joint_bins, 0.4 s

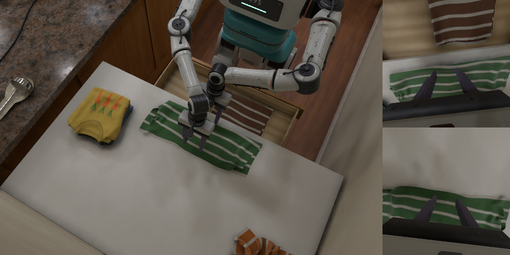R joints 81 -5 -90 42 -103 77 46, 613 7 842, 15 0 -99, 3 -100 0, 61. L joints 90 12 -107 92 -103 72 -95, 481 4 842, 21 0 -98, -2 100 -1, 62. Torso joints 359. Base. Camera 1093 274 2121, -38 -22 -90, -49 87 0

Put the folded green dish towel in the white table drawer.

121 122 125 115 126 121 121 123 120 124 124 120 123 123 130 124 128 128 128 128
